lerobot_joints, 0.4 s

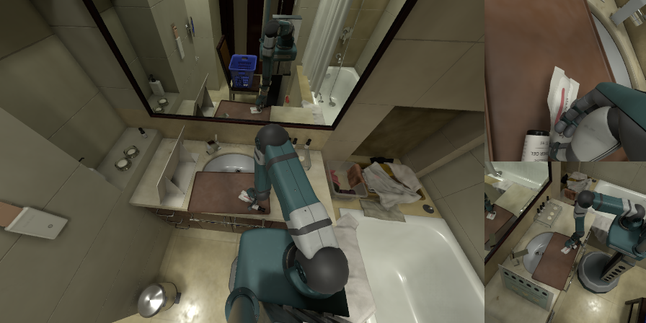R joints -25 68 120 -31 -18, 392 161 803, -12 -26 -96, 74 62 -26, 17, tips 15 30 124, 21 59 124, 4 64 125. Torso joints 814. Base. Head 8 55. Camera 11 183 1755, 57 8 -82, 14 -99 0
{"j1.pos": -25.3, "j2.pos": 67.9, "j3.pos": 120.5, "j4.pos": -31.0, "j5.pos": -18.2, "grip.pos": 17, "thumb_x.pos": 15.3, "thumb_y.pos": 29.9, "thumb_z.pos": 124.2, "index_x.pos": 21.1, "index_y.pos": 59.2, "index_z.pos": 124.4, "middle_x.pos": 4.3, "middle_y.pos": 64.0, "middle_z.pos": 125.3, "t1.pos": 813.6, "forward.pos": 0.0, "left.pos": 0.0, "turn_left.pos": 0.0, "pan.pos": 8.0, "tilt.pos": 54.9}

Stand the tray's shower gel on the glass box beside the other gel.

{"j1.pos": -25.1, "j2.pos": 69.6, "j3.pos": 119.3, "j4.pos": -31.0, "j5.pos": -18.5, "grip.pos": 23, "thumb_x.pos": 15.6, "thumb_y.pos": 30.1, "thumb_z.pos": 124.4, "index_x.pos": 22.0, "index_y.pos": 70.0, "index_z.pos": 127.0, "middle_x.pos": 4.3, "middle_y.pos": 63.6, "middle_z.pos": 124.6, "t1.pos": 812.9, "forward.pos": -0.1, "left.pos": 0.0, "turn_left.pos": 0.0, "pan.pos": 8.0, "tilt.pos": 54.8}
